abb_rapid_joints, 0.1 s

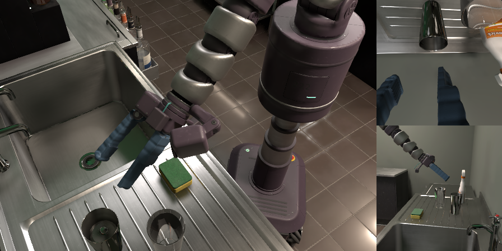R joints 34 15 -4 23 16 -3 -11, 704 -417 259, 64 -46 -62, 54 84 -6, 70. Torso joints 343. Camera 1048 -206 878, -64 -14 -76, -21 98 0
MoveAbsJ [33.6,14.8,-4.3,23.1,16.1,-2.9,-10.7], vmax, fine, tool0;
g_MoveTo 70.3;
Set_torso [342.7];

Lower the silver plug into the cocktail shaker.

MoveAbsJ [34.1,14.6,-5.3,23.4,16.9,-3.3,-10.0], vmax, fine, tool0;
